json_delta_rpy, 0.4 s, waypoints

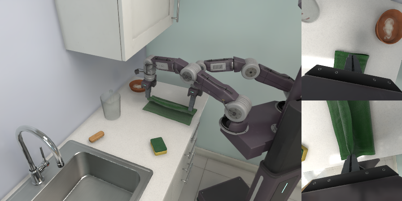R 317 291 75, -9 16 -98, 65 -74 -18, 4. L 537 484 76, 17 0 -98, 65 -75 11, 3. Camera -614 900 896, 76 -29 -58, -35 -94 0

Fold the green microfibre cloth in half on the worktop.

{"right": {"position": {"x": -18.8, "y": 21.6, "z": -39.7}, "rotation": {"roll": 0.8, "pitch": 0.3, "yaw": -0.1}, "grip": 0.00}, "left": {"position": {"x": -19.1, "y": 21.4, "z": -40.6}, "rotation": {"roll": 0.2, "pitch": 0.4, "yaw": 0.1}, "grip": 0.00}}
